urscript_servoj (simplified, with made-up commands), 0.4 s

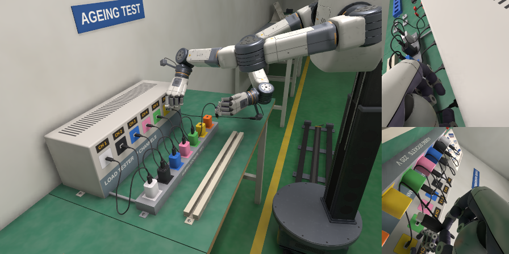R joints 66 2 -115 94 -29 -74 25, 537 141 148, 98 -16 -11, 16 99 0, 0, tips 17 37 107, 19 51 109, 7 45 62, -10 44 56, -22 42 50. L joints 78 3 -89 43 47 -93 119, 715 126 140, 9 -4 -99, -25 -97 1, 11, tips 18 -28 107, 18 -66 108, 6 -44 71, -10 -41 64, -21 -39 59. Torso joints 759. Base. Camera 464 1112 608, 16 -86 -49, -99 -14 -7
right: servoj([1.1461, 0.0417, -2.0028, 1.6409, -0.5047, -1.2917, 0.4295])
right: rq_move(255)
right: set_thumb([0.017, 0.037, 0.107])
right: set_index([0.019, 0.051, 0.109])
right: set_middle([0.007, 0.045, 0.062])
right: set_ring([-0.010, 0.044, 0.056])
right: set_little([-0.022, 0.042, 0.050])
left: servoj([1.3551, 0.0595, -1.5575, 0.7522, 0.8173, -1.6294, 2.0857])
left: rq_move(225)
left: set_thumb([0.018, -0.028, 0.107])
left: set_index([0.018, -0.066, 0.108])
left: set_middle([0.006, -0.044, 0.071])
left: set_ring([-0.010, -0.041, 0.064])
left: set_little([-0.021, -0.039, 0.059])
set_torso([0.759])
set_base([0.000, 0.000, 0.0000])

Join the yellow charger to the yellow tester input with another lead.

right: servoj([1.1357, -0.0282, -1.9515, 1.4498, -0.4806, -1.2519, 0.4317])
right: set_thumb([0.019, 0.049, 0.100])
right: set_index([0.022, 0.040, 0.101])
right: set_ring([-0.010, 0.044, 0.055])
left: servoj([1.4236, 0.2967, -1.5533, 1.0891, 0.8720, -1.7647, 2.1636])
left: rq_move(227)
left: set_thumb([0.018, -0.028, 0.106])
left: set_index([0.018, -0.065, 0.108])
left: set_middle([0.006, -0.044, 0.074])
left: set_ring([-0.010, -0.041, 0.065])
left: set_little([-0.021, -0.040, 0.059])
set_torso([0.758])
